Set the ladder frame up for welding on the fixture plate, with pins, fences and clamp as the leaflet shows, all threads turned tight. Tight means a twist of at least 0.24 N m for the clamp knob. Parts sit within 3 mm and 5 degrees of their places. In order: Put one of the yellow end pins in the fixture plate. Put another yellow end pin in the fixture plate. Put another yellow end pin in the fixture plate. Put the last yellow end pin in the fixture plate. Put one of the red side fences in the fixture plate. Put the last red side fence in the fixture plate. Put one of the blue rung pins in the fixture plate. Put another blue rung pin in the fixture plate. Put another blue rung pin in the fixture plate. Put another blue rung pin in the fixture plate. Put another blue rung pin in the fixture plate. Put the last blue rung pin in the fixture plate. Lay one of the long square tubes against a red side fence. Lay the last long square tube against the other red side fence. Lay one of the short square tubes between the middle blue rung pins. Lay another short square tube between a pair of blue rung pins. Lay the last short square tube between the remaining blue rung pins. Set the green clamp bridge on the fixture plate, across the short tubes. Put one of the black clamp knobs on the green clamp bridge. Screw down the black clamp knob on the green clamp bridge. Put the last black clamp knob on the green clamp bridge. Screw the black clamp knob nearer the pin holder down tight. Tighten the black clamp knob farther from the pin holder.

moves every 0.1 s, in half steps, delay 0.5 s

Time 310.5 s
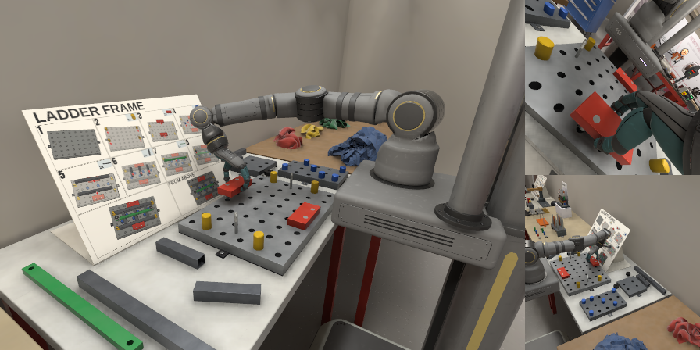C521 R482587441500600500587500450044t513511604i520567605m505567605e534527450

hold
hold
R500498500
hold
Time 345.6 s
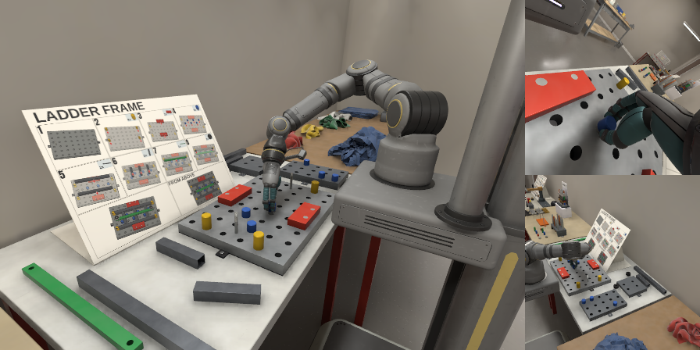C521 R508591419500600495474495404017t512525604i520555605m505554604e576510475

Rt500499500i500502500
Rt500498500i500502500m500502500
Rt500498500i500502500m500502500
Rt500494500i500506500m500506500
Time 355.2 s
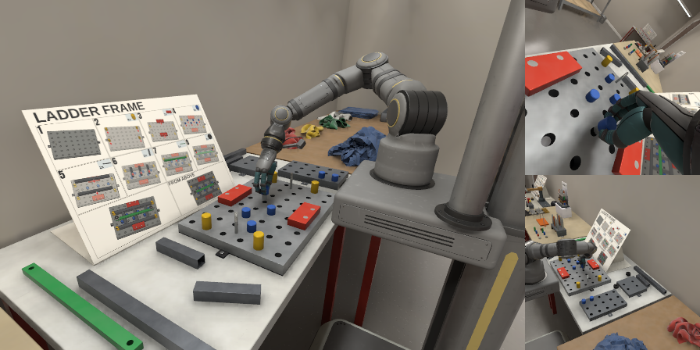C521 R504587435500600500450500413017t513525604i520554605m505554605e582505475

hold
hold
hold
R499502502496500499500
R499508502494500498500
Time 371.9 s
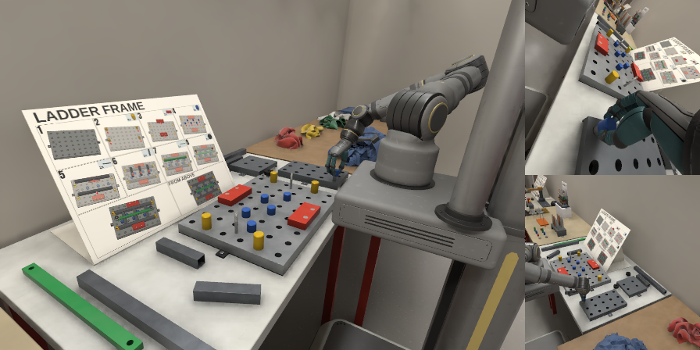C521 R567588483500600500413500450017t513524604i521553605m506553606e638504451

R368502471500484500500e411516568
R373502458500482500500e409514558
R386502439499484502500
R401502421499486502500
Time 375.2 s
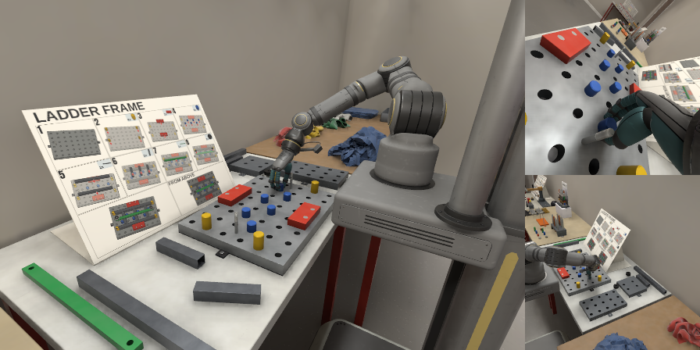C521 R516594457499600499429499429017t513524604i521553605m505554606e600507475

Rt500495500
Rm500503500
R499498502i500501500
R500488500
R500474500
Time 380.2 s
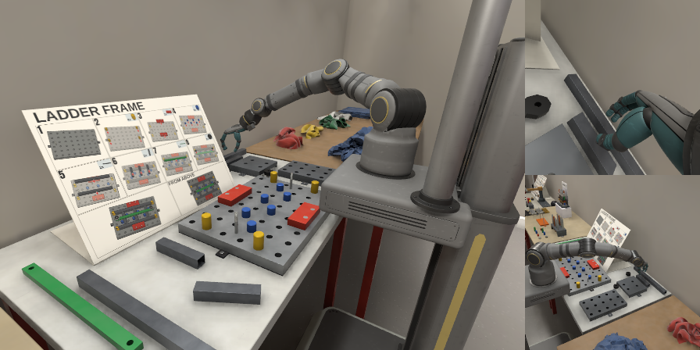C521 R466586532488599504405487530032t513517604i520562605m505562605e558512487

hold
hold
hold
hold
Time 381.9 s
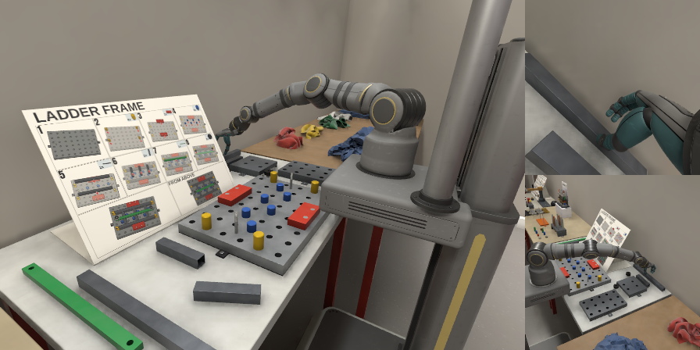C521 R456591539485598509414482549032t513517604i520562605m505562605e545521481

R500514500
R500528500
R500540500
R500538500
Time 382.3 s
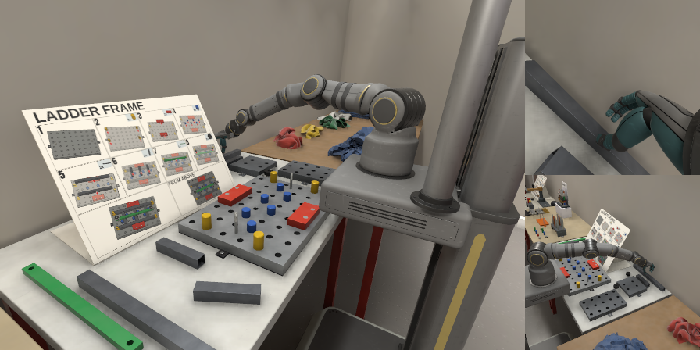C521 R452592536483598510415480549032t513517604i520562605m505562605e543522479

R500528500
hold
hold
Rt500502500i500497500m500497500
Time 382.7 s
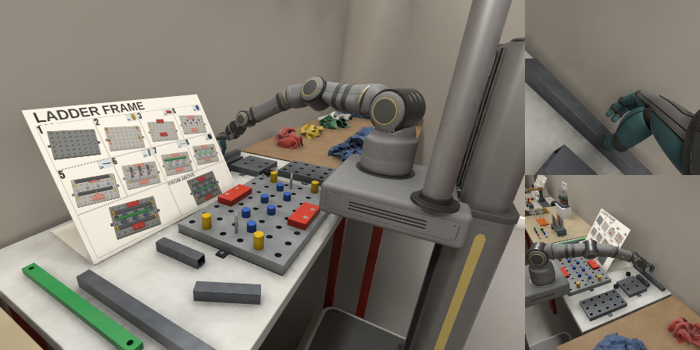C521 R452594536483598509415480549032t513517604i520562605m505562605e543524479

Rt500505500i500495500m500494500
hold
Ri500495500m500494500
Rt500504500i500495500m500497500
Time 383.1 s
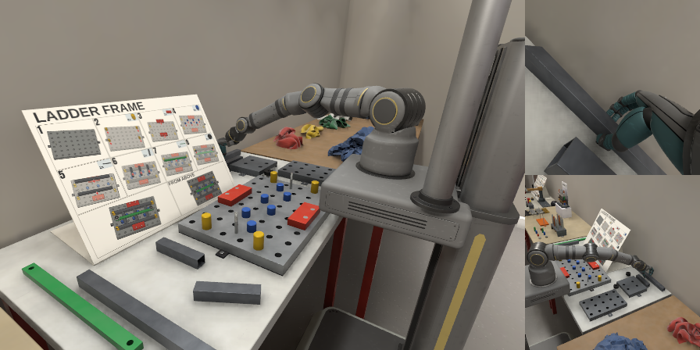C521 R452600536483598510415480549032t513517604i520562605m505562605e542529479

Rt499500500i500499500m500499499
Rt501510497i499495498m500494497
Rt502521493i498491496m500489495
Rt503527489i498487495m499486494
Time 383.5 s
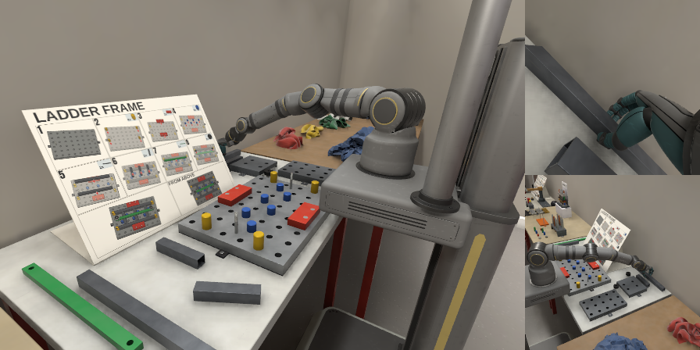C521 R452600536483598510415480549025t513520604i520558605m505557606e542529479

R500490500t503525490
R500478500t503525490i499487496m499486494
R500458500
R502442501
R502440501
R502454501
R502472501
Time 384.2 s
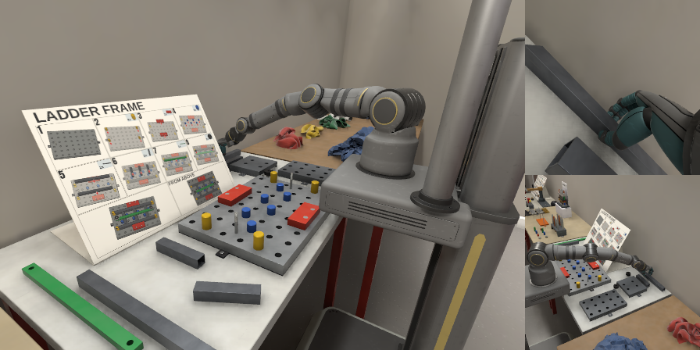C521 R452600536483598509415480549020t513523604i520556605m505555605e542529479

hold
hold
hold
R503484499
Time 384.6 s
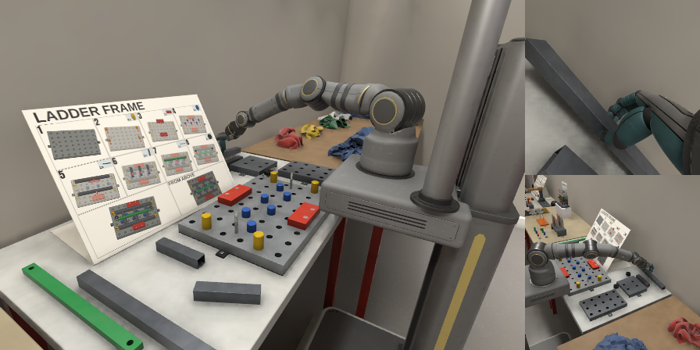C521 R452592536482598510415480549019t514523604i520555605m506555605e543522479

R509474499
R533460497501500498500
R562456493
R596456488501500496500
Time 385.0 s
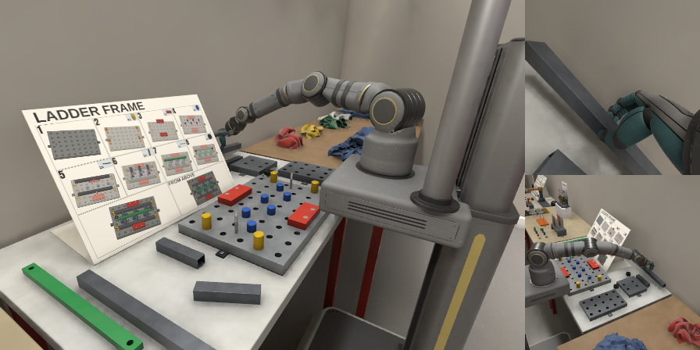C521 R452589536483598509415480549019t514523604i520555605m506555605e544520479

R618462486
R630466483499498496500
R631468484
R631468484498498495500
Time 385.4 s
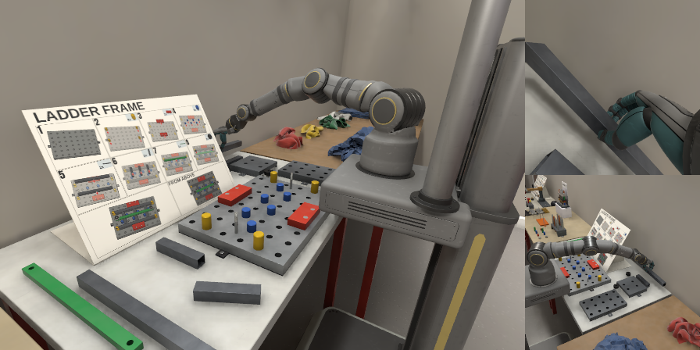C521 R454587536483598510415480549019t514523604i520555605m506555605e545516480

R630470483t501526490m499487495
R619472484499498496500
R605474485
R579480488499498497500
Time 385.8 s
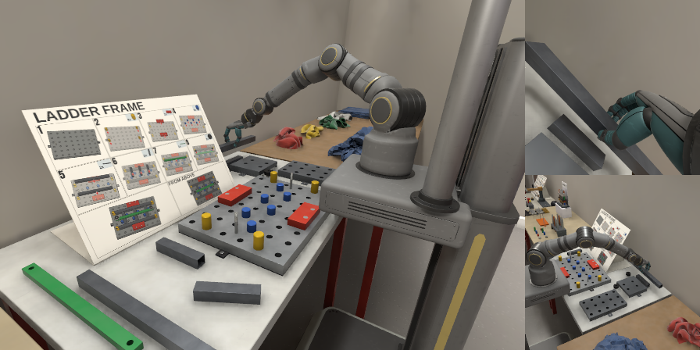C521 R472580534484598511415481548019t514523604i520555605m506555605e558498481

R553486494
R527490497
hold
hold
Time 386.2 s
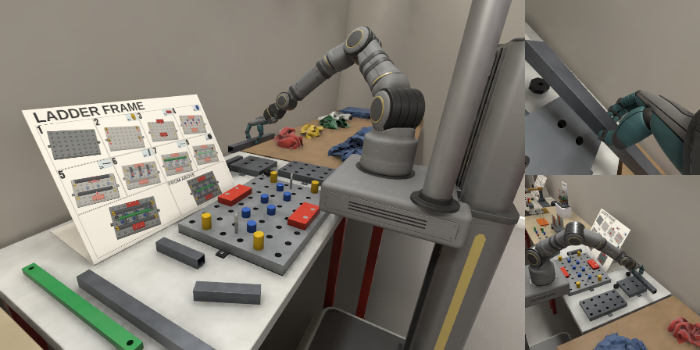C521 R494575531486598510414483548019t513523604i520555605m506555605e576487480

hold
R500498500
B498505500
B494513500
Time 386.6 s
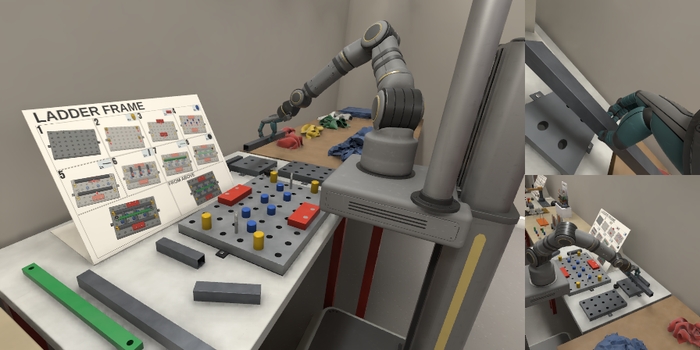C521 R505573530487599510413484547019t513523604i520555605m506555605e586484479

B490523500
B486533500
B483542500
B480549500
B477555501
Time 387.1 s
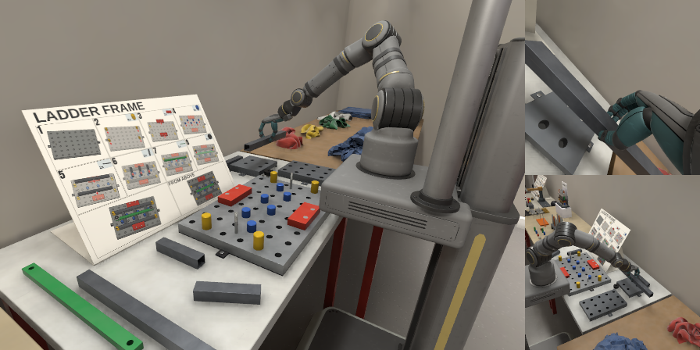C521 R505573530487599509413484547019t513523604i520555605m506555605e586484478

B474561501
B473565500
B472567500
Rt503526490i498488497m499487494 B472567500
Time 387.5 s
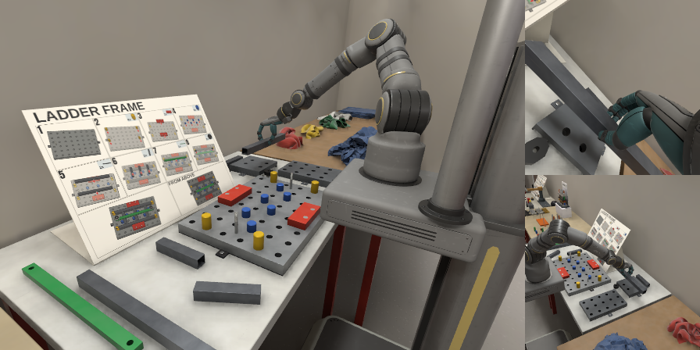C521 R504573516487599509413484547019t513523604i520555605m506555605e585484465

B472567500
B473564500
B475560501
B477554501
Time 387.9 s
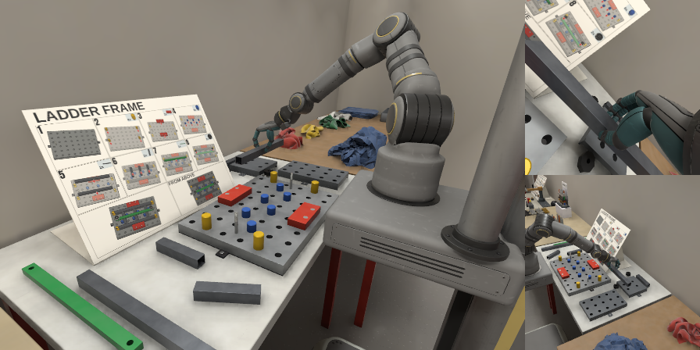C521 R500573490487599509413484547019t513523604i520555605m506555605e581484439

B480548500
B483540500
B487531500
B491521500
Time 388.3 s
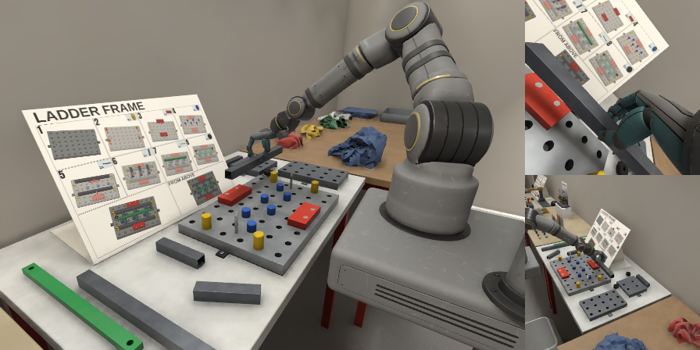C521 R496573461487599510413484547019t513523604i520555605m506555605e578484410

B496511500
hold
hold
hold
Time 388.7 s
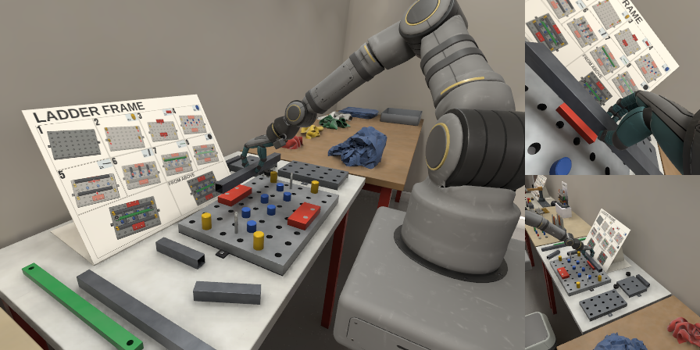C521 R494573439487599510413484547019t513523604i520555605m506555605e575484388

hold
R501498498
R503508499
R503520499
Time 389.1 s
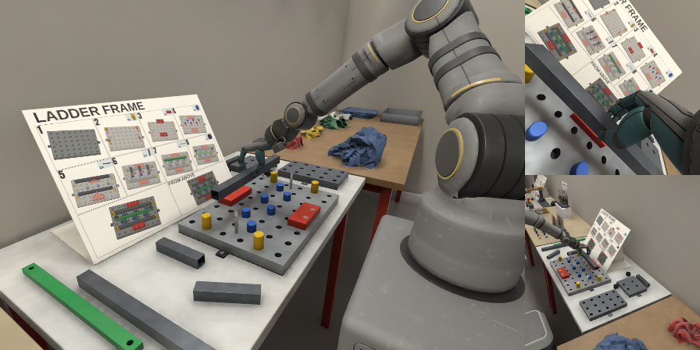C521 R493573433487599510413484547019t513523604i520555605m505555605e574484382

R503530499
R503532499
R503522499
hold
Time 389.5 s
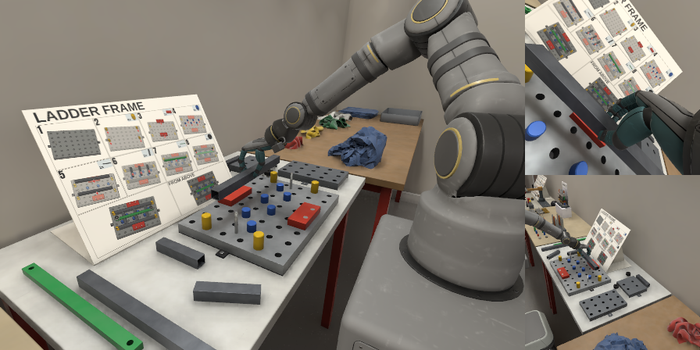C521 R493573433487599509413484547019t513523604i520555605m505555605e574484382

hold
hold
R498504499500502500500
R498512499500504500500
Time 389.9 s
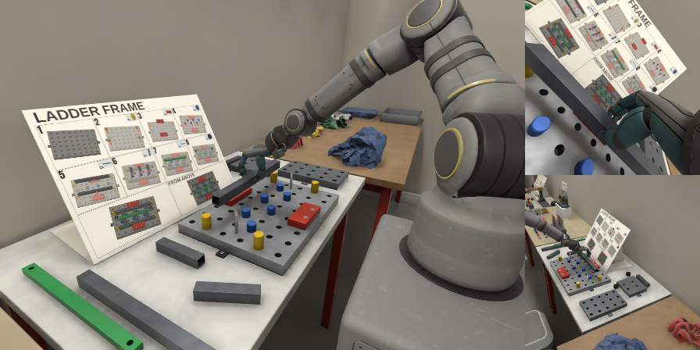C521 R493578433487599509413484547019t513523604i520555605m505555605e573486384

R498516499
R498514499
R500516500
R500520500
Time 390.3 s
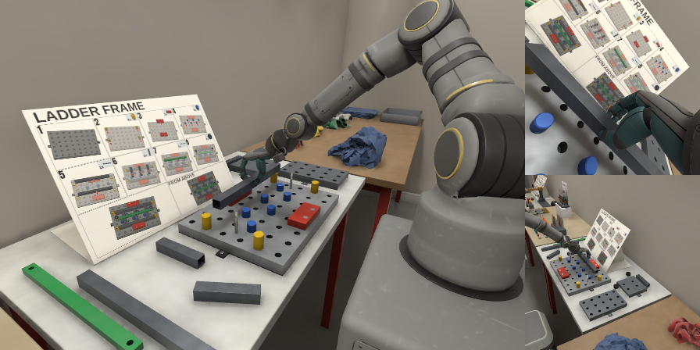C521 R493579433487599509413484547019t513523604i520555605m505555605e573487385

R500532500
R500540500
R498542499
R500534500
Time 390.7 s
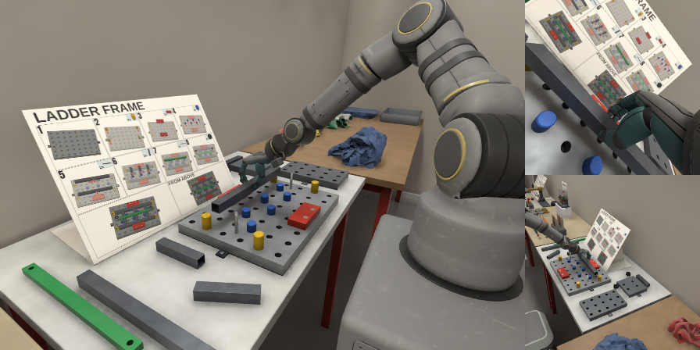C521 R493582433487599510414484548019t513523604i520555605m505555605e571487385

R501520498
hold
hold
hold
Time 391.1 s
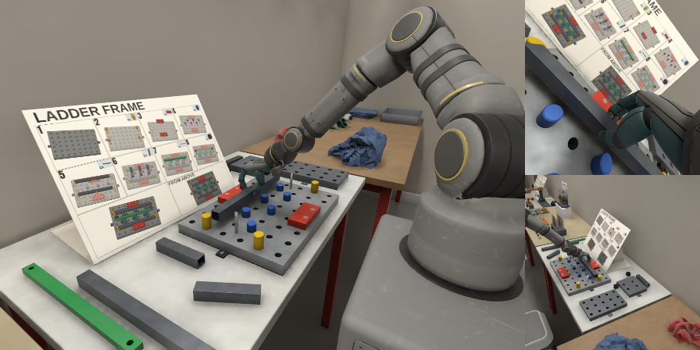C521 R493589433487599510414484548019t513523604i520555605m505555605e569490387

R500500500t501514496i499494498m500493498
Rt499500500i500499500m500499500
Rt500499500i500501500m500501500
Rt500499500i500502500m500502500
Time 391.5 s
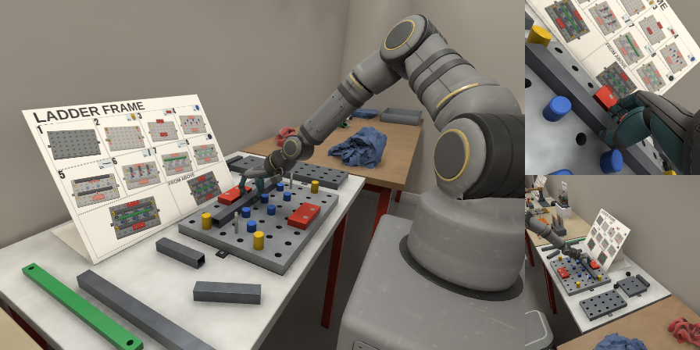C521 R493593433487599510414484548019t513523604i520555605m505555605e568493389

Rt500499500i500502500m500502500
Rt500498500i500503500m500503500
Rt500496500i500504500m500504500
Rt500498500i500503500
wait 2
R500498500
R500496500503500503500
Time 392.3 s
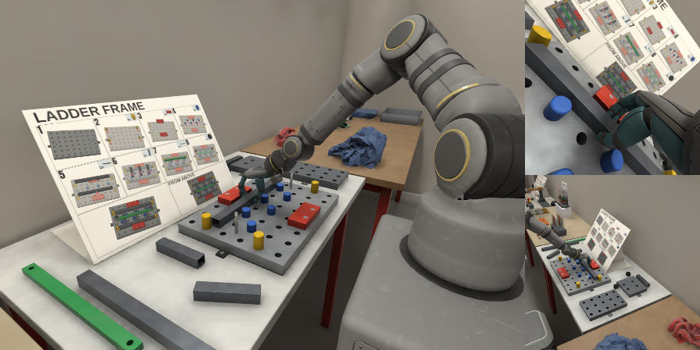C521 R493593433487599510414484548026t513519604i520558605m506558606e568493389

R502496501507500511500
R503496499510500519500
R505496498513500524500
R503496497513500524500
R497496501510500519500
R486496508
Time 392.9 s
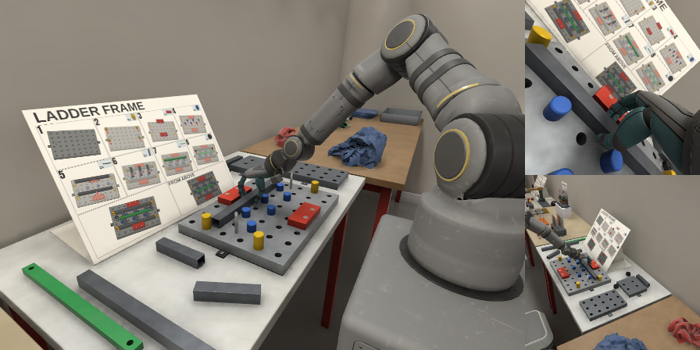C521 R493592433486598511414483548030t513518604i520561605m506561606e568493389

R479498511
R473498516
R476500515t500502500
R478500513t500503500
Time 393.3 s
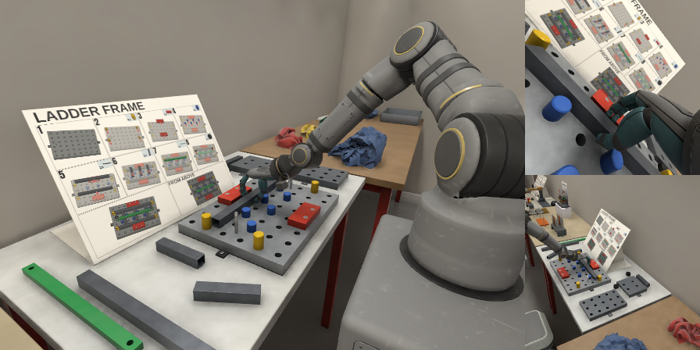C521 R494591433474595517417468547030t513518604i520561605m506561606e573496390

R486500510
Rt500504500
hold
Rt500507500
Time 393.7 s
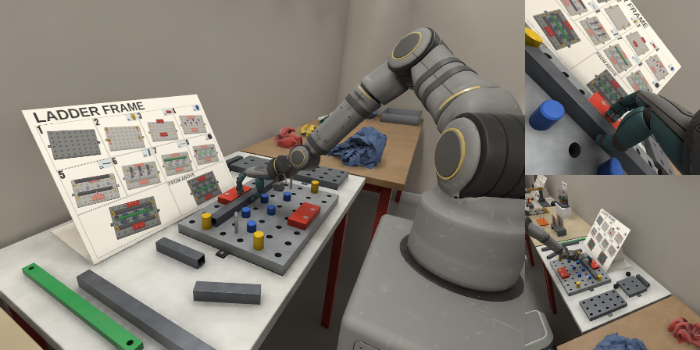C521 R490591435471594519418465546032t513516605i520561605m506561606e573498391

Rt500508499
hold
R500496500t500509499
R503486497t500509499
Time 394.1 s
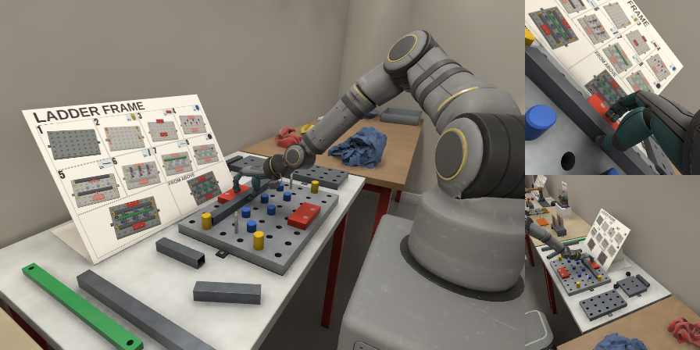C521 R488591436471594519418466546034t513514605i520561605m506561606e571499392

R505466493t500508499i500501500m500501500
R500442489500504500500t500507498
R491440473498510499500
R480458455494522500500t500500499i500501500
R470480430490534498500t500495501
R463494410488542498500
R457500395489548496500t500496501
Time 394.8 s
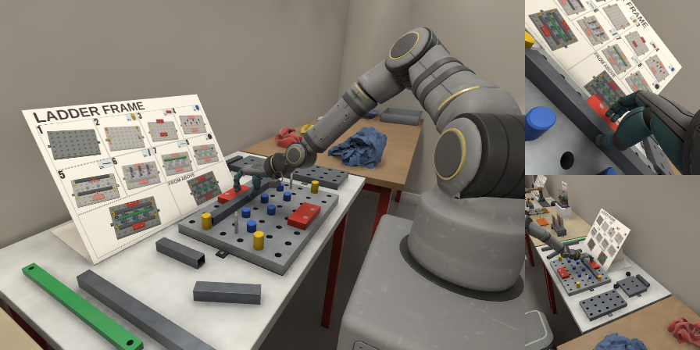C521 R489589436471594519418465546031t513517605i520561605m506561606e572497391

R457502391491548497500e402464419
R458504389489550496500e415478424
R458506389489550496500e428490433
R456506386487548495500e432500441
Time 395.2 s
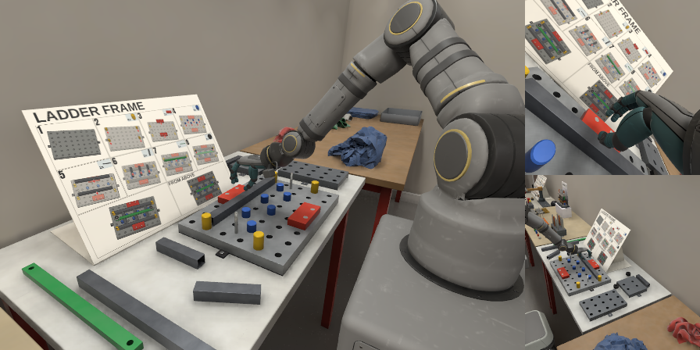C521 R486581429473594519424467556029t513521603i520562606m506562606e564486383

R456506386489548496500e439508450
R457506384487548495500e440518459
R457508384487548495500e442528466
R456506386487548495500e441534470
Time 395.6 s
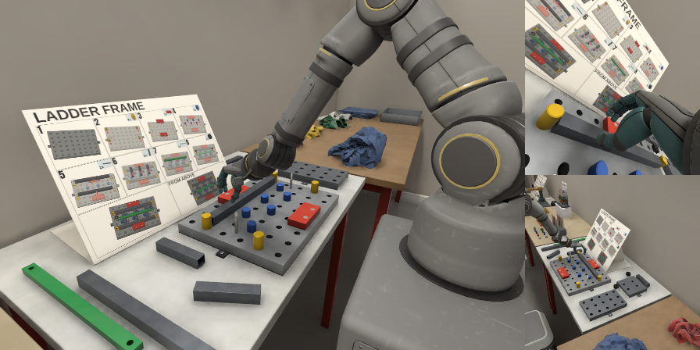C521 R479581411479596519442472577032t513517604i520562606m506562606e547479370

R456506386487548495500e440542472
R458506389486548497500
R458506387486548497500
R458506389488548498500
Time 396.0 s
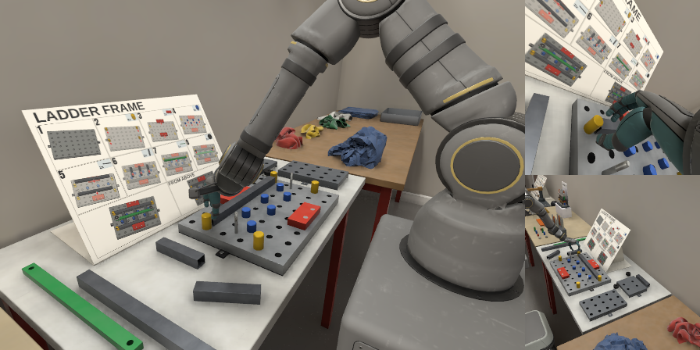C521 R472582391486597517466479592032t513517604i520562606m506562606e536479360

R458506389489548496500
R458508393488548498500
R460510398488548498500
R466518411488544498500
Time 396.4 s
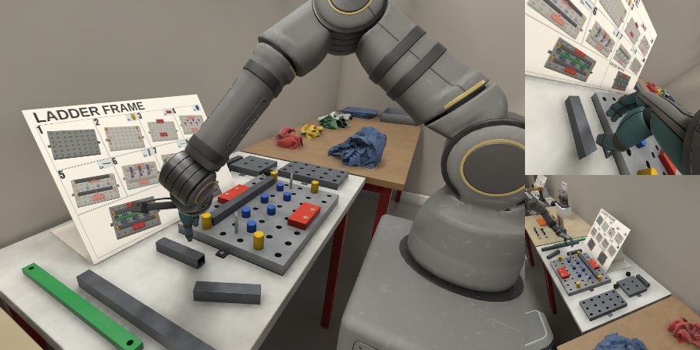C521 R464583371493599513494487599032t513517604i520562606m506562606e526486355

R472530426490538498500
R481538448492530499500
R488540470494520500500
R495532490496512501500
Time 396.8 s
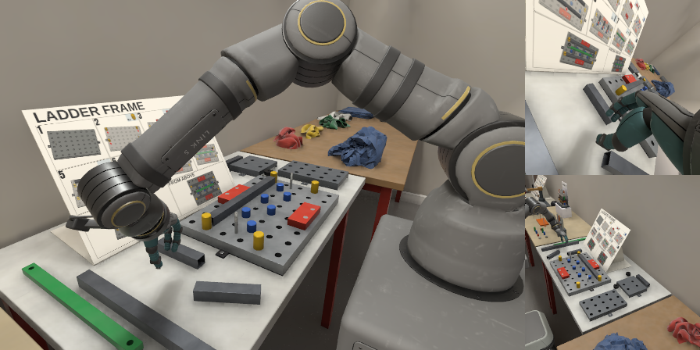C521 R457585352497600507522494597032t513517604i520562606m506562606e516497348

hold
hold
hold
hold
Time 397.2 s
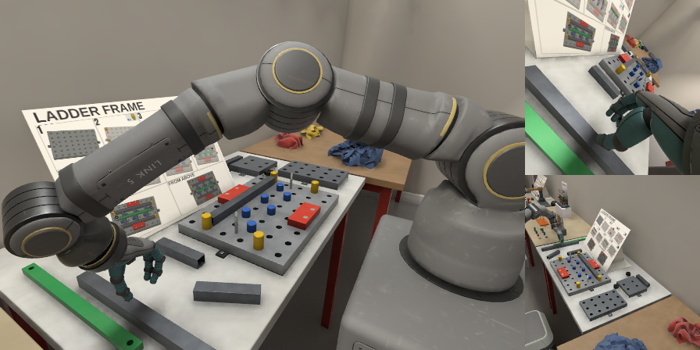C521 R452589338500600501545499589032t513517604i520562606m506562606e509510338

hold
hold
hold
hold
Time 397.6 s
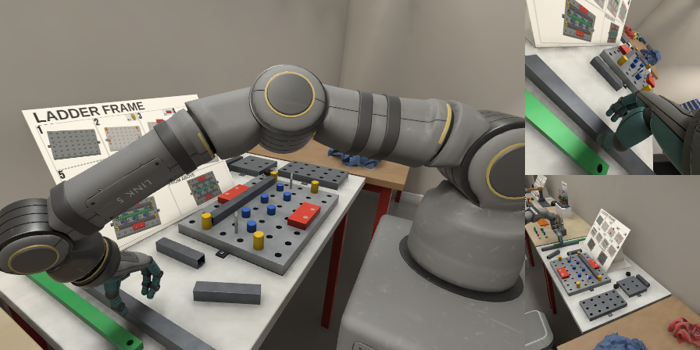C521 R451593336500600500550500587032t513517604i520562606m506562606e508515337

R499510502
R499524502
R501534503
R501536503
R501524503
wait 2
Rt500503500i500496500m500496500
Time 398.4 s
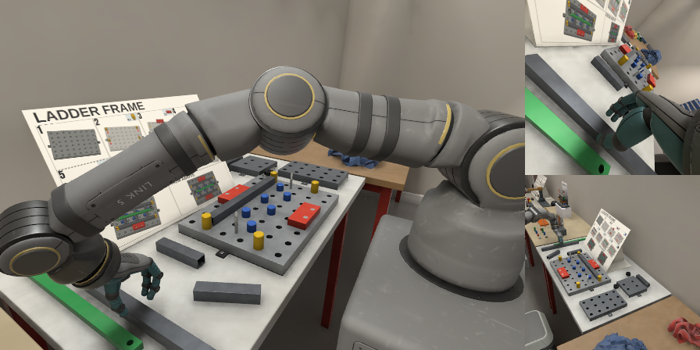C521 R451595336500600500550500587032t513517604i520562606m506562606e508516337

Rt500505500i500494500m500494500
Rt500505500
Rt500505500i500494500m500494500
Rt500504500i500494500
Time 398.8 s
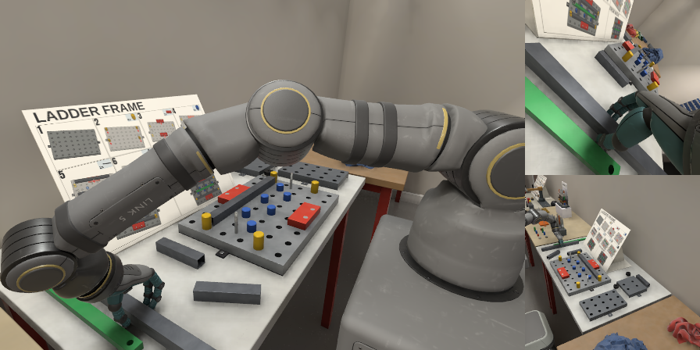C521 R451600336500600500550500587032t513517604i520562606m506562606e507519336

Rt500505499i499497499m499496498
Rt501515495i499492497m499492496
Rt503525490i498488495m499488494
R500496500t503527489i498486495m499486494
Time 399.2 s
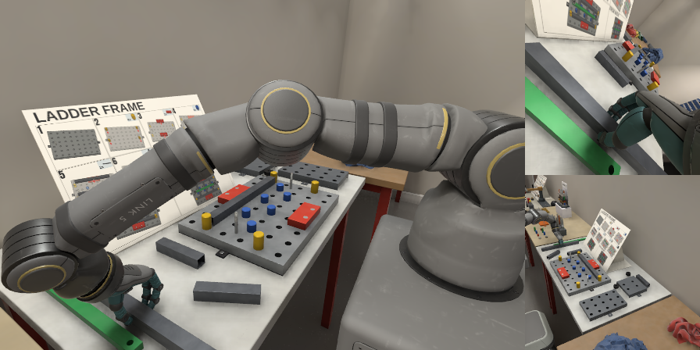C521 R451600336500600500550500587024t513521605i520557606m506557606e507519336

R500488500t503527489m499486494
R500478500
R501458503i498486495
R501444503
R501442503
R502454501
